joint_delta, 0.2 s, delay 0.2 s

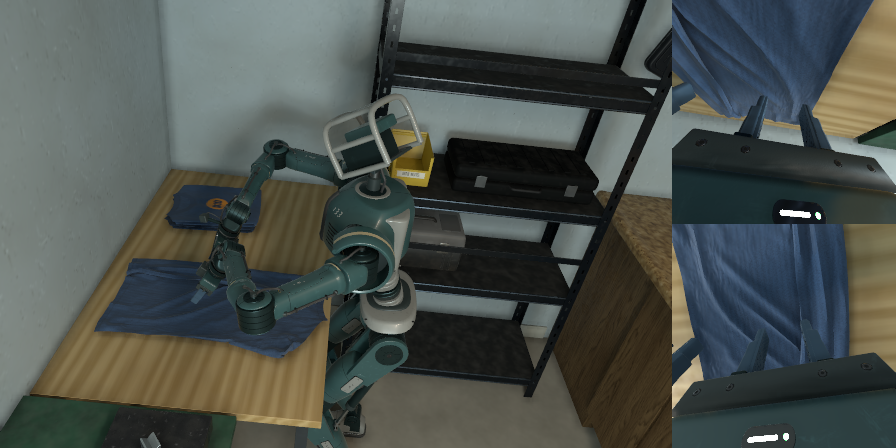R joints 93 20 -103 100 67 -70 -98, 506 -19 916, 41 7 -91, 9 -100 -4, 45. L joints 88 44 -99 114 56 -67 -108, 504 137 919, 50 -10 -86, 13 99 -3, 44. Torso joints 384. Base. Camera 136 1354 2025, -1 -83 -55, -99 -5 9

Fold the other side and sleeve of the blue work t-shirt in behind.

R487463535574591459590500 L476452499363409580468500 T501 B500500500
